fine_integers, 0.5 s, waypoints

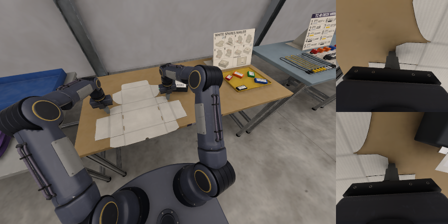R 602 -204 13, 0 -3 -100, 0 -100 3, 0. L 604 213 12, 0 3 -100, 0 -100 -3, 0. Base. Head -18 52. Camera 45 -23 597, 58 -19 -79, -31 -95 0
60232,-20407,1273,31091,4,-11,0,60376,21292,1234,-31112,-38,0,0,0,0,0,-3147,9074

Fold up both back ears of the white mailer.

60180,-18604,5536,31153,16,12,124,60314,19353,5522,-31169,-31,-19,47,-2,3,-3,-3143,9074
